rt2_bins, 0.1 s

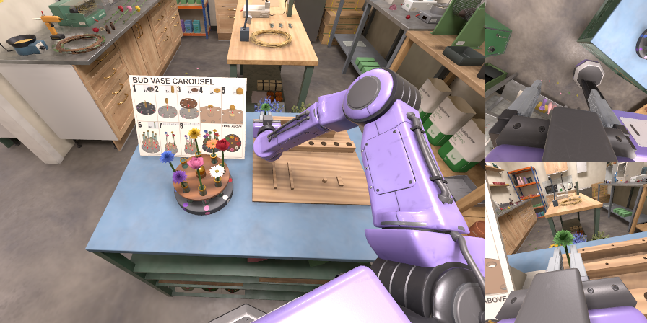R 699 -365 128, 89 -41 -17, -42 -91 0, 18. L 374 453 443, 0 0 -100, 0 -100 0, 94. Base. Head -23 50. Camera 121 -29 635, 60 -25 -76, -38 -92 0

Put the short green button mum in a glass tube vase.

0 130 127 128 128 128 128 206 128 128 128 128 128 128 0 128 128 128 128 128
